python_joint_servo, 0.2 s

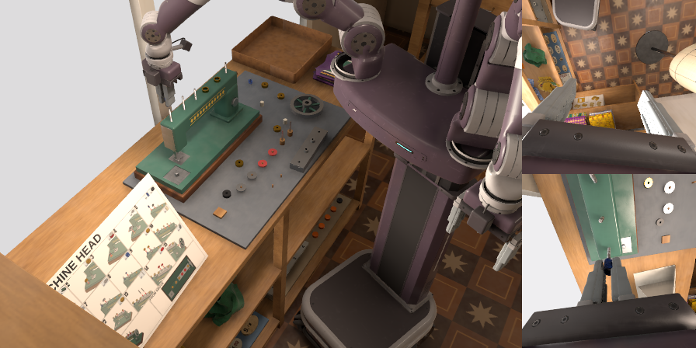R joints 38 51 5 74 -1 50 -57, 461 -500 300, 0 -1 -100, -34 94 -1, 13. L joints 36 -5 23 115 0 48 -36, 294 359 432, 0 0 -100, 0 100 0, 94. Torso joints 938. Base. Camera 946 574 1230, -41 -54 -73, -79 61 -1
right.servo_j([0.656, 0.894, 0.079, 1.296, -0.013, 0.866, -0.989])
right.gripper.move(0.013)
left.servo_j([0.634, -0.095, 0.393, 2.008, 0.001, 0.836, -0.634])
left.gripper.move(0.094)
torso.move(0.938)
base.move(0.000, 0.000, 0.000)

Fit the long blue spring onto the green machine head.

right.servo_j([0.657, 0.899, 0.082, 1.296, -0.015, 0.858, -0.989])
right.gripper.move(0.000)
